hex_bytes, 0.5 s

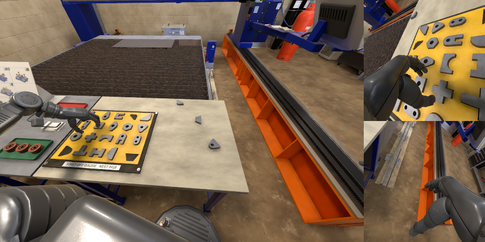R 487 328 87, 0 100 0, 34 0 94, 96, tips 15 -12 123, 21 106 124, 4 106 125, -13 107 122, -28 104 102. L -470 462 392, 0 100 0, -79 0 -61, 56, tips 15 -11 124, 24 -82 125, 7 -82 125, -10 -41 64, -22 -40 57. Base. Head 20 45. Camera 1390, -1 73 68, 100 1 0

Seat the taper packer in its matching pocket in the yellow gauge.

7FB804803800800800000800800800800800800800800800800800800800800800A8C2D37F97F98019CA6A580080080080080080080080080080080080C7FD7FF814800800800800800
